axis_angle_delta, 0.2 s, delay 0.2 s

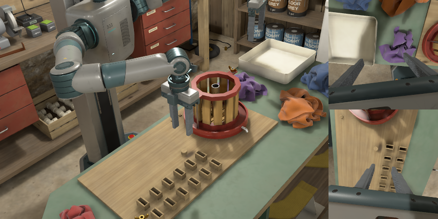R 647 -359 193, 0 1 -100, 97 -24 0, 54. L 666 339 257, 0 0 -100, 0 -100 0, 128. Base. Camera 1143 -1193 967, -46 68 -58, 86 51 -9

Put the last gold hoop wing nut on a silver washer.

right position: -0.4 -11.2 -3.7; rotation: -0.04 0.06 -1.00 2.8
left position: 0.0 0.0 0.0
base: 0.0 0.0 0.0
